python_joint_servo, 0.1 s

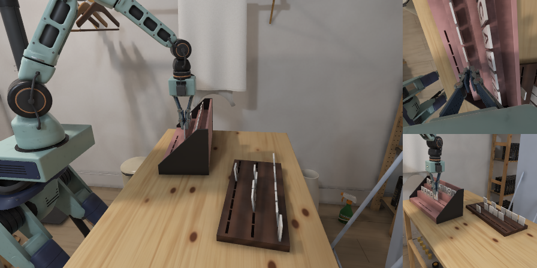R joints -44 26 -14 105 10 50 -70, 431 264 138, 0 3 -100, 100 8 0, 4. Torso joints 334. Base. Camera 647 -647 482, -15 91 -38, 99 15 -3
arm.servo_j([-0.760, 0.459, -0.244, 1.825, 0.181, 0.865, -1.228])
arm.gripper.move(0.004)
torso.move(0.334)
base.move(0.000, 0.000, 0.000)

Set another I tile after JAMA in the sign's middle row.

arm.servo_j([-0.760, 0.467, -0.241, 1.836, 0.183, 0.843, -1.228])
arm.gripper.move(0.000)
